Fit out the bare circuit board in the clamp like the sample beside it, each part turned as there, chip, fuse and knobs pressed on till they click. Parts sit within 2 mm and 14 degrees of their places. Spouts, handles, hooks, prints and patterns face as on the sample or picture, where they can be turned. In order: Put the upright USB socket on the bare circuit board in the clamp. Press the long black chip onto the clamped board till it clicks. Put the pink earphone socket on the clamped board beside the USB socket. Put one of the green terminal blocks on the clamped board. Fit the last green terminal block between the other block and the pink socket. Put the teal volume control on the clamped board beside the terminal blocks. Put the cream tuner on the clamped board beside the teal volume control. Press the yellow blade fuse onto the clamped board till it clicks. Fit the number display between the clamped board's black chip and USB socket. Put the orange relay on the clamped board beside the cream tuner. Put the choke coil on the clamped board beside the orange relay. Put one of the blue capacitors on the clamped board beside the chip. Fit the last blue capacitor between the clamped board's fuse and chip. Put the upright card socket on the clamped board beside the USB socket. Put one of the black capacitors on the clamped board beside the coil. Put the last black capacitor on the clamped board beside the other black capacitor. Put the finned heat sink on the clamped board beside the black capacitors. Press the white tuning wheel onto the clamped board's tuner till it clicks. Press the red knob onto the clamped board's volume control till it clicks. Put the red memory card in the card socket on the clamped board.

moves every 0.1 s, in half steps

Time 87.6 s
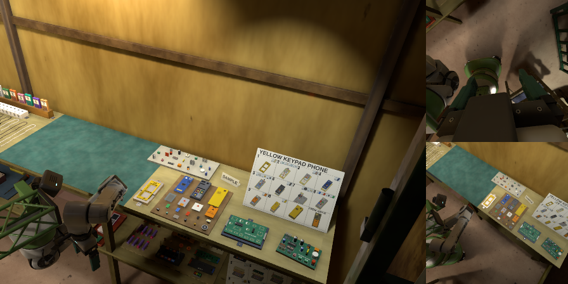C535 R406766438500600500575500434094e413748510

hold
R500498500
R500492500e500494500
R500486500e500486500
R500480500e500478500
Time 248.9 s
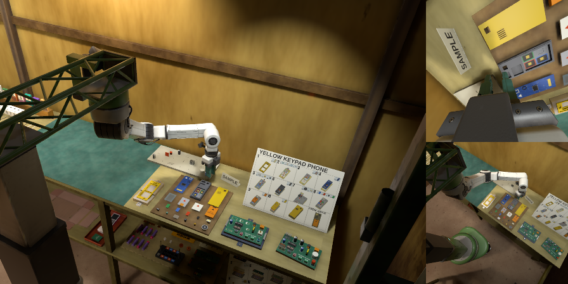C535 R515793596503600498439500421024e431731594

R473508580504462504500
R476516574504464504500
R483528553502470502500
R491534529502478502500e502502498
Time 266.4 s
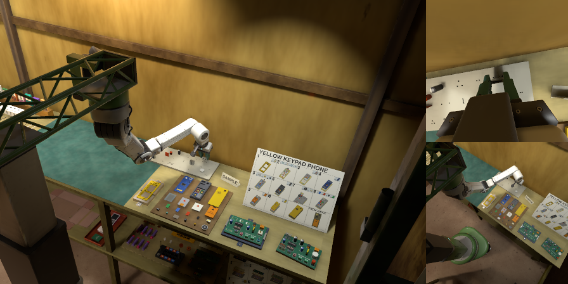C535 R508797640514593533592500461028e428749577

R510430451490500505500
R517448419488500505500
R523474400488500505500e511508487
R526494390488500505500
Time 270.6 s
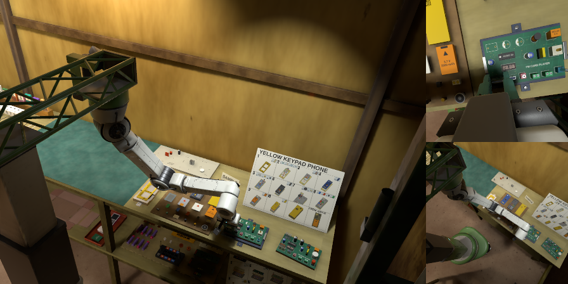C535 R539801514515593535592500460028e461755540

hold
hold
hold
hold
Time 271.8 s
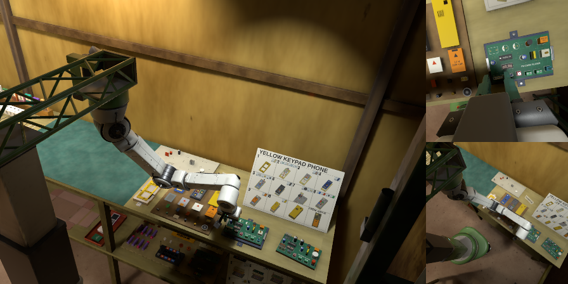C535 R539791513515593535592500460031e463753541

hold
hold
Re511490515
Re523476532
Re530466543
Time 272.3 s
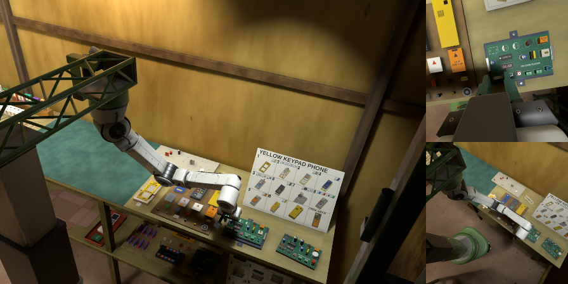C535 R539791513515593535592500460031e465751545

Re534462543
Re535458541
Re537456539
Re537452537
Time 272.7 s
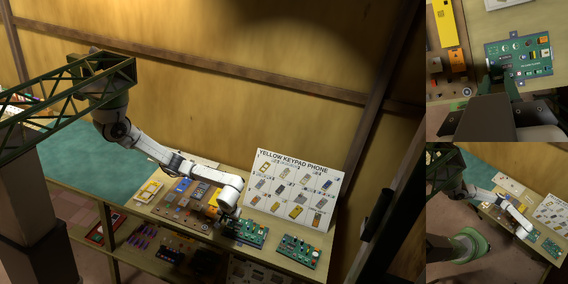C535 R539791513515592535592500460031e473742553

Re537448533
Re538444529
Re534448523
hold
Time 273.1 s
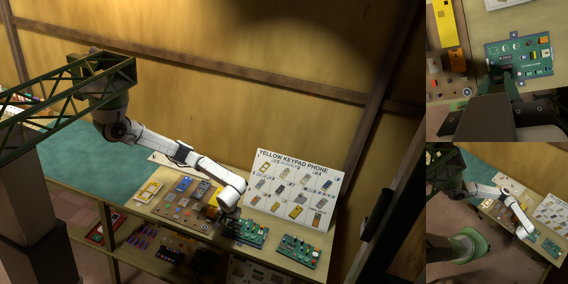C535 R539791513515592535592500460031e480731560

hold
hold
hold
R491484509500494500497
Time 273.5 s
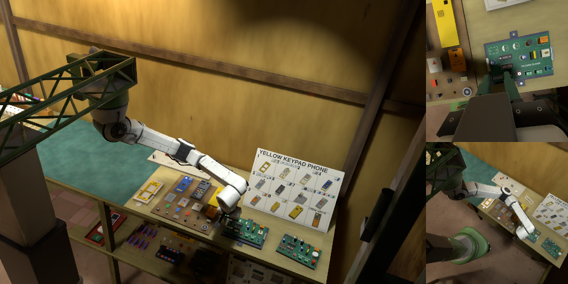C535 R539790514515593535592500461031e481730560

R480472522498490502500
R460472549496484502500e468500549
R442484571494480501500e452496572
R430494584494476501500e446478588
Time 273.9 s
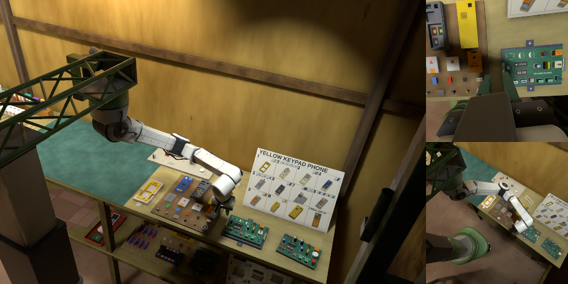C535 R530786525510594533596499472028e475730569

R428502586494476503500e440472585
R426506588492476503500e423488576
R426506588492474503500e408502566
R426504586492474501500e401506558
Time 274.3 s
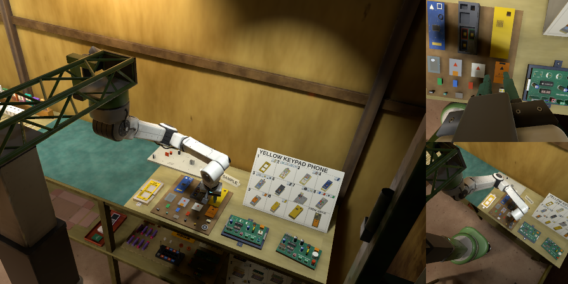C535 R514787543503596529600499490028e459727586

R428504586494476501500e397502551
R428504586494476501500e394500545
R428504586494476501500e392496539
R428504586494476501500e391492533
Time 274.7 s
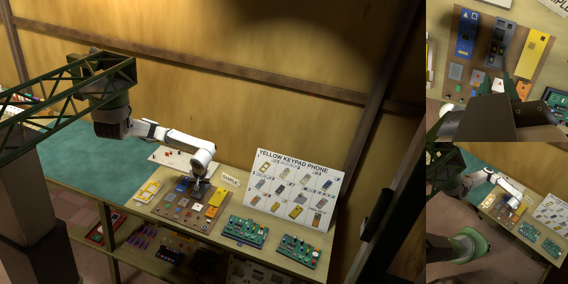C535 R499788561499597524600500507028e436727596

R430504586492476499500e391490525
R430504586492476499500e390488519
R428504586494476499500e393486511
R428504586494476499500e397484503
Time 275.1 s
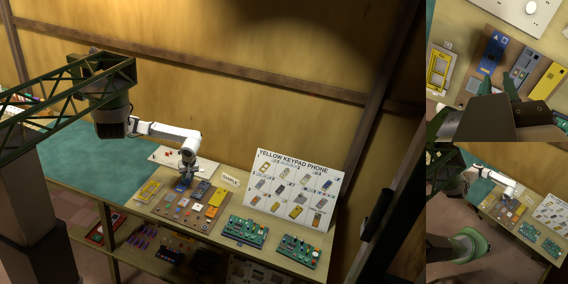C535 R485789580496598518597500525028e413725600

R430504586492476497500e402482498
R430504586492476497500e406482492
R430502586494476497500e415484489
R430502584494476497500e421490481
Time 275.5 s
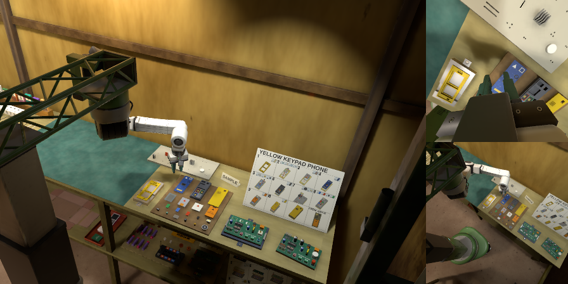C535 R472789596495599513592500539028e393721599

R430504584494476497500e428500474
R430504586494476497500
R430504586494476497500
R432504586494476495500
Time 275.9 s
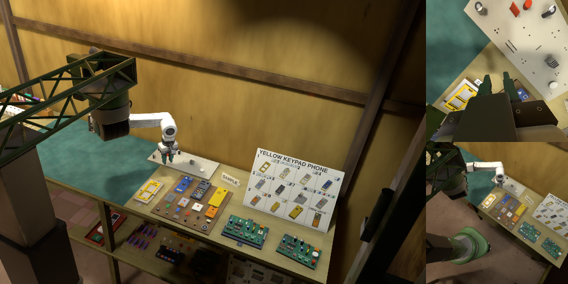C535 R455790616495600507582500557028e380721593

R432504586494476495500e461490485
R430504586494476495500e469488489
R432504584496476496500e477490492
R437510579496478496500e487496493
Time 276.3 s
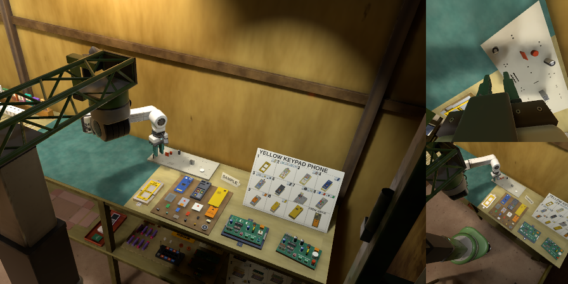C535 R441792634498600502571500570028e373719591

R446520568496480496500e496502496
R462528547498484496500
R480532524498490498500
R493524509
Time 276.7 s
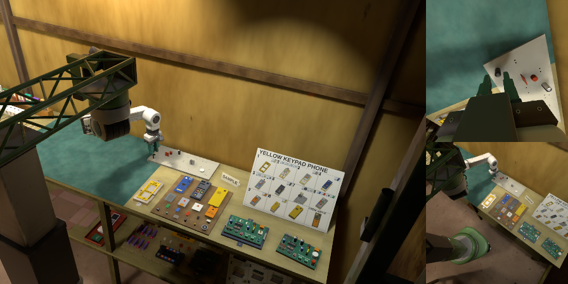C535 R434797643500600500564500577028e373720590

R500516502500498500500
hold
hold
hold
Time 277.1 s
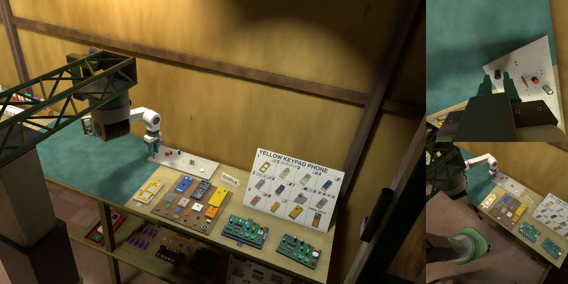C535 R434799643500600500563500577028e374721590

R502516500502490500500
R502532500502482500500
R502530498500486500500
R502514500500494500500
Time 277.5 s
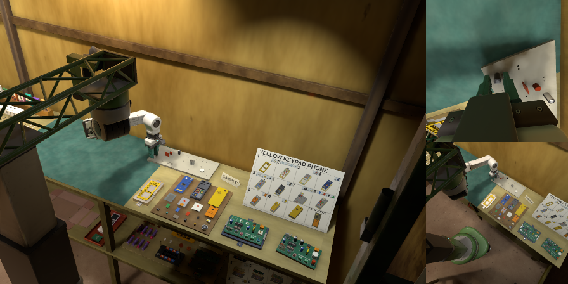C535 R435804643500600500556500583028e375724589

R500504500
hold
hold
R500500500500500500483
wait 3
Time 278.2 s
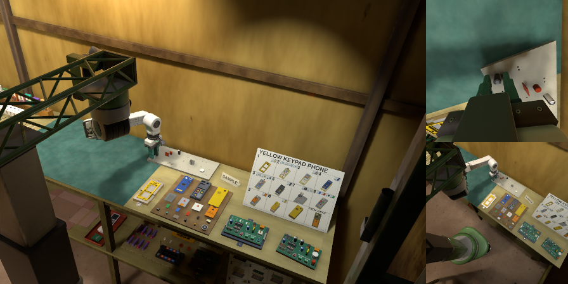C535 R435804643500600500556500583028e376725588

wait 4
R500498500500500500495
hold
hold
hold
